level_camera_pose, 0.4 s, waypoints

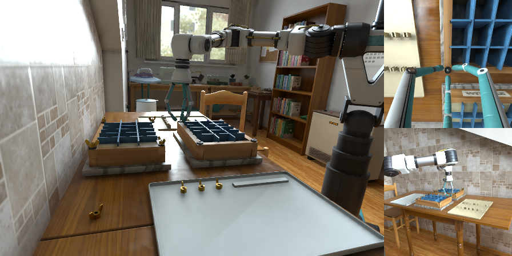R -40 203 904, -1 100 1, -25 0 -97, 26, tips 0 -19 200, 17 10 199, -17 10 200. Base. Camera 288, 1 26 97, 100 -5 0
R490551476499600501475500403026t500500500i500500500m500500500 B500500500

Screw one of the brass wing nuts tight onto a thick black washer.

R490545476499600501475500403026
